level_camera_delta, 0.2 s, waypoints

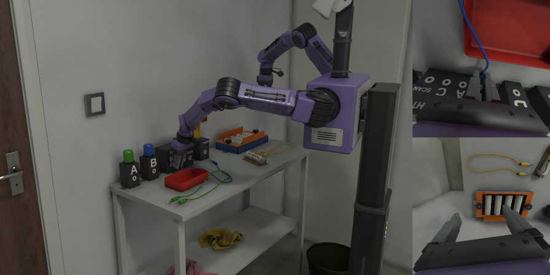R 311 376 2060, 0 100 0, -49 0 -87, 94. L -130 579 1590, -24 95 20, -65 0 -76, 12. Camera 1479, 0 28 96, 100 1 0

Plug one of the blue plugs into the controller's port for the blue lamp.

R501501500500500500500 L492500510501500500488
